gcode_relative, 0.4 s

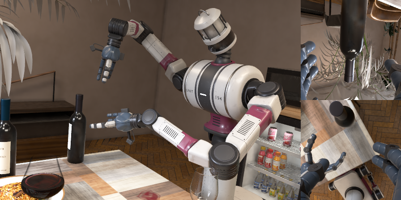R 527 -307 374, 20 -3 -98, -45 -89 -6, 70, tips 0 -45 145, 23 43 146, 0 43 147, -23 101 130. L 568 -215 199, 45 -86 -25, 88 47 0, 112, tips 0 66 145, 23 -64 147, 0 -64 147, -23 -64 146. Camera 1202 914 540, -60 -78 -17, -80 59 10

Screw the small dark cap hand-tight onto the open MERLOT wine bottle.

M2
